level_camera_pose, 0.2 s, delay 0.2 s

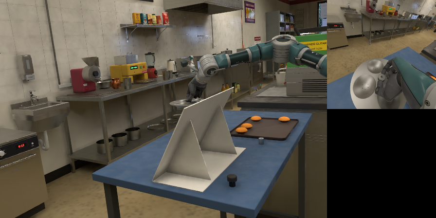R 91 250 1365, -41 91 0, -2 -1 100, 9, tips 18 30 107, 18 62 108, 7 45 63, -10 43 56, -22 42 51. Base. Camera 440, -2 20 98, 100 9 0
R523563591459591500498499600009t500500500i500500500m500500500r500500500l500500500 B500500500

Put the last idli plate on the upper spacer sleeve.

R530555598461591513528498596000t500508495i501491495m500499500r500499500l501499501
